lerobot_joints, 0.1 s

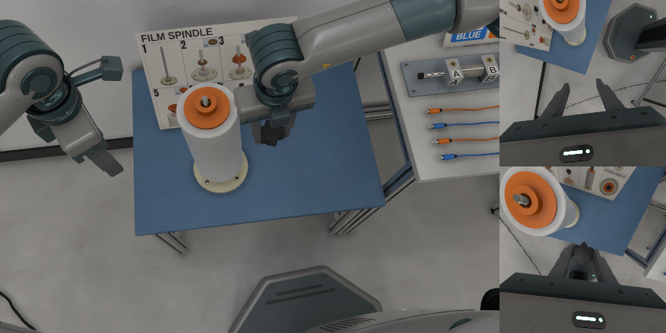R joints 109 8 -100 104 -73 78 -90, 496 70 372, 0 0 -100, 6 -100 0, 49. L joints 124 65 -102 118 111 -100 -13, 473 369 475, 0 0 -100, -92 -39 0, 66. Torso joints 662. Camera 180 165 1096, 33 -5 -94, -19 -98 -1
{"right_j1.pos": 109.1, "right_j2.pos": 7.6, "right_j3.pos": -100.4, "right_j4.pos": 104.0, "right_j5.pos": -73.5, "right_j6.pos": 78.4, "right_j7.pos": -90.4, "right_grip.pos": 38, "left_j1.pos": 124.0, "left_j2.pos": 65.0, "left_j3.pos": -102.3, "left_j4.pos": 118.4, "left_j5.pos": 111.0, "left_j6.pos": -99.6, "left_j7.pos": -13.4, "left_grip.pos": 52, "t1.pos": 661.7}

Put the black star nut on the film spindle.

{"right_j1.pos": 110.8, "right_j2.pos": 3.0, "right_j3.pos": -96.1, "right_j4.pos": 94.2, "right_j5.pos": -69.9, "right_j6.pos": 83.8, "right_j7.pos": -105.4, "right_grip.pos": 31, "left_j1.pos": 123.9, "left_j2.pos": 65.1, "left_j3.pos": -102.4, "left_j4.pos": 118.4, "left_j5.pos": 110.9, "left_j6.pos": -99.5, "left_j7.pos": -13.5, "left_grip.pos": 52, "t1.pos": 662.5}
